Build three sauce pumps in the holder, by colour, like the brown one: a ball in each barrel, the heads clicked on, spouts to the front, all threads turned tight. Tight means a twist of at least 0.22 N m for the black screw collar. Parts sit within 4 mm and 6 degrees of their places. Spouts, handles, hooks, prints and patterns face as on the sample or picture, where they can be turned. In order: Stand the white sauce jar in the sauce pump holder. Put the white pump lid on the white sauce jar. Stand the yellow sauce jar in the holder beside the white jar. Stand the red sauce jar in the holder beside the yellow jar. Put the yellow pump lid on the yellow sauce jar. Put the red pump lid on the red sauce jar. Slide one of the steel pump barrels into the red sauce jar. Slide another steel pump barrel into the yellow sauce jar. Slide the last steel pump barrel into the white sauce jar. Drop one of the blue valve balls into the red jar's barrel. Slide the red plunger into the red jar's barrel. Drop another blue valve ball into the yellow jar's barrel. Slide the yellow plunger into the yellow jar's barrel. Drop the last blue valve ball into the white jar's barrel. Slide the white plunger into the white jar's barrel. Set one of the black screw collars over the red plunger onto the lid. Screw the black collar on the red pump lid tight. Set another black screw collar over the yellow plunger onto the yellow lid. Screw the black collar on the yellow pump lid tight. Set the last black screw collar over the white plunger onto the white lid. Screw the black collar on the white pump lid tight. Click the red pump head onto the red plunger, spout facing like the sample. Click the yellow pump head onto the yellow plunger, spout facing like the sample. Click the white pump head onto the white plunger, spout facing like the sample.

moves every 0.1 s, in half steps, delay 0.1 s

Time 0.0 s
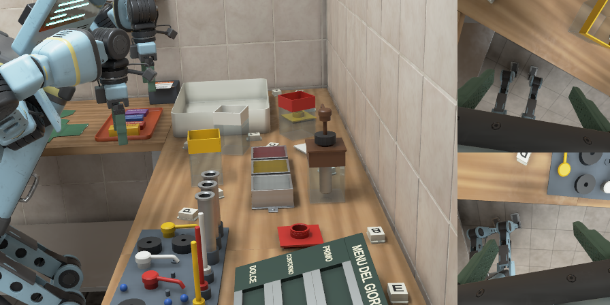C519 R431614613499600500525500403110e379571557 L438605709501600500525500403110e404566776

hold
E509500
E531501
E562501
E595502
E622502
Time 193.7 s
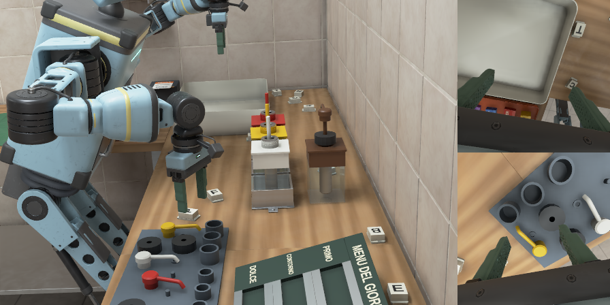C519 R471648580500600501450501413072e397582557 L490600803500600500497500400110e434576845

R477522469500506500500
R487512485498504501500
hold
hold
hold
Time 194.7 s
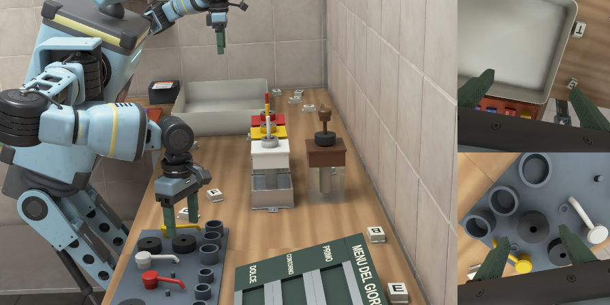C519 R467660576500600500447500415072e396583557 L490600803500600500497500400110e434576845

R500544500
R502530499
R500520500
R500510500
hold
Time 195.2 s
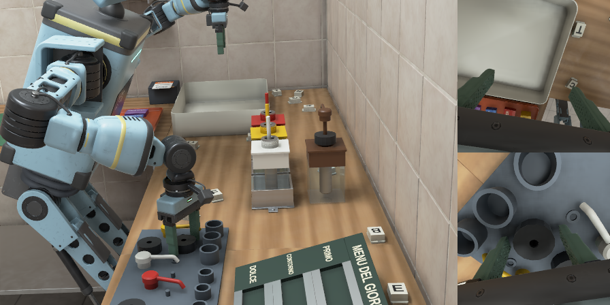C519 R467668576500600500447500415072e399583556 L490600803500600500497500400110e434576845

hold
R500498500500500500460
R500498500500500500460
R500500500500500500460
R500500500500500500490
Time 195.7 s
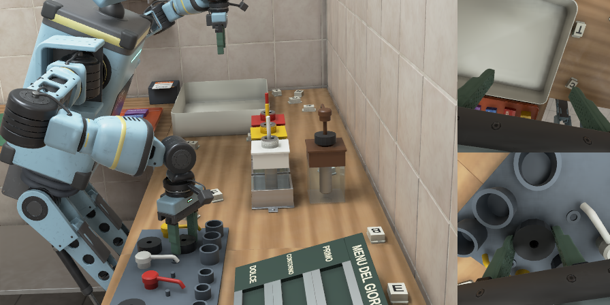C519 R467668576500600500447500415054e399583556 L490600803500600500497500400110e434576845

R500500500500500500490
R500500500500500500490
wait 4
R500482500
R501462502500498500500
R502444514500492500500
R504430530500484500500
R510434555500478500500
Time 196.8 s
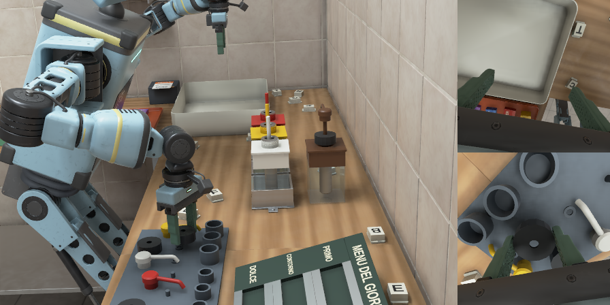C519 R468658578500600500451500413054e396582557 L490600803500600500497500400110e434576845

R514448579500476500500
R518458593501476502500
R520462598502476501500
R518462601502476499500
R517462603500474500500e588492504
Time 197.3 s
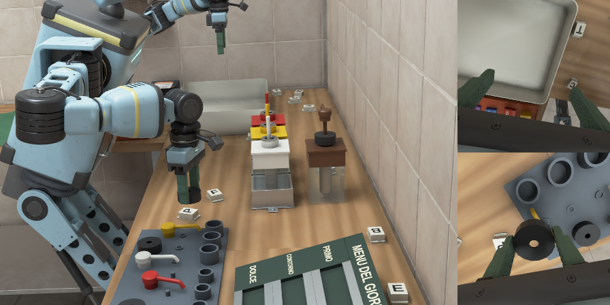C519 R472645601500600500472500404054e411582556 L490600803500600500497500400110e434576845

R520464600500474500500e598486514
R524462599502476499500e602484523
R524464599501476502500e609482531
R530462598500474500500e610476542
R534460598502474499500
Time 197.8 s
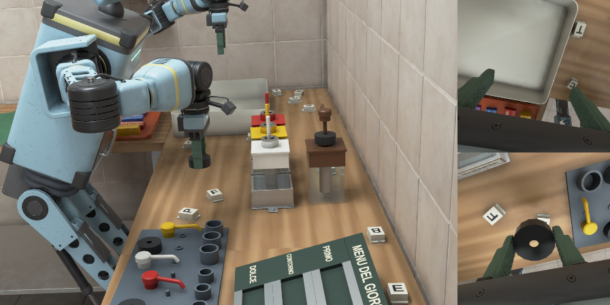C519 R477634629500600499496499400054e440577564 L490600803500600500497500400110e434575845

R538460597502476499500
R541462594500476500500
R545462591500474500500e588472575
R549462590502474499500e576468576
R552460587502476499500
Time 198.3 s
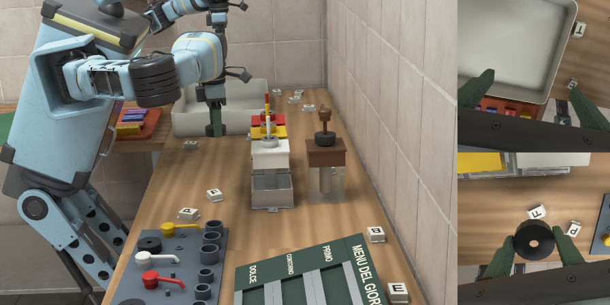C519 R488624655500600499521500402054e466570583 L490600803500600500497500400110e434576845

R555460584502476499500
R559464583500474500500
R563464582499474498500
R562462580501476498500
R562462578502476499500
